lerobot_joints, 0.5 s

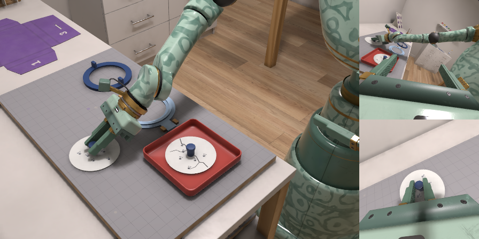R joints 47 23 -53 34 2 -30 -97, 664 -404 43, 74 -30 -60, -38 -92 -1, 20. L joints 43 34 -55 83 -63 75 -94, 428 39 262, -20 -98 -7, -93 16 33, 110. Torso joints 432. Camera 1001 158 671, -57 -49 -66, -65 76 -1
{"right_j1.pos": 46.9, "right_j2.pos": 23.1, "right_j3.pos": -52.9, "right_j4.pos": 34.4, "right_j5.pos": 2.0, "right_j6.pos": -29.9, "right_j7.pos": -97.4, "right_grip.pos": 18, "left_j1.pos": 42.9, "left_j2.pos": 34.2, "left_j3.pos": -54.9, "left_j4.pos": 82.9, "left_j5.pos": -63.2, "left_j6.pos": 75.5, "left_j7.pos": -94.0, "left_grip.pos": 100, "t1.pos": 432.5}

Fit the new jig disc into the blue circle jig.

{"right_j1.pos": 40.2, "right_j2.pos": 33.1, "right_j3.pos": -49.4, "right_j4.pos": 59.0, "right_j5.pos": 10.5, "right_j6.pos": -46.2, "right_j7.pos": -96.2, "right_grip.pos": 9, "left_j1.pos": 42.9, "left_j2.pos": 34.3, "left_j3.pos": -54.9, "left_j4.pos": 83.0, "left_j5.pos": -63.2, "left_j6.pos": 75.4, "left_j7.pos": -94.0, "left_grip.pos": 100, "t1.pos": 432.5}
